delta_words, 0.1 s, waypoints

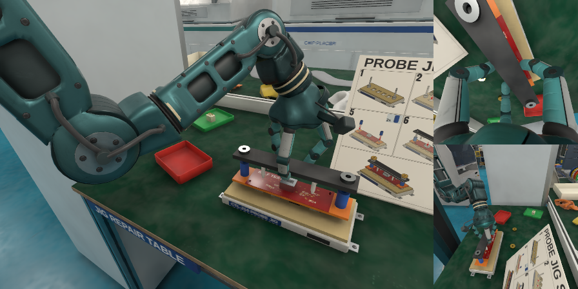R 127 294 383, 0 100 0, -100 0 4, 48, tips 0 -30 152, 32 18 153, -26 15 152. Base. Camera 408, -4 53 84, 100 8 0

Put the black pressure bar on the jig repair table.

R left 2 up 24 near 2 close 15t500506498i487492496m508499498 B500500500
